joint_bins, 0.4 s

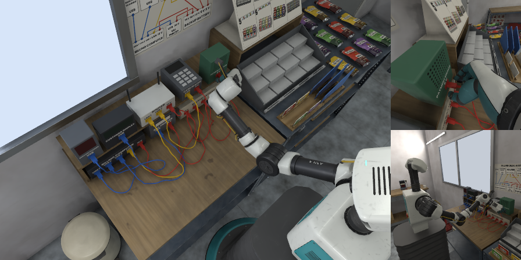R joints 48 -10 67 -50 -80 108, 686 -263 1000, 65 -4 -75, -7 -100 -1, 21, tips 15 22 124, 15 71 125, 6 44 67, -10 41 59, -22 41 54. Torso joints 332. Base. Camera 162 412 1967, 35 -36 -86, -66 -75 5

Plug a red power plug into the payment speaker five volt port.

126 127 134 128 125 124 55 128 129 128 128 128 128 128 128 131 128 127 131 128 128 130 128 128 128 128
